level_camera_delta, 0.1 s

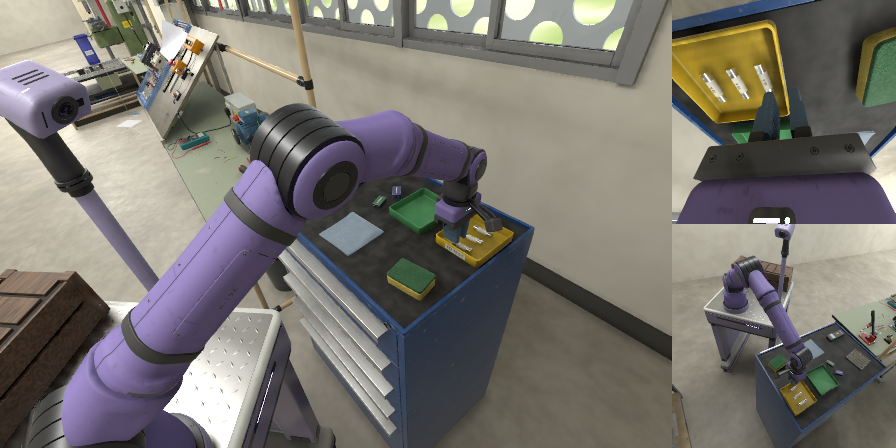R 201 582 610, 0 100 -1, -79 -1 -61, 15. Camera 652, -9 64 76, 99 15 0

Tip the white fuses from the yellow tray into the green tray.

R501506501501503500500
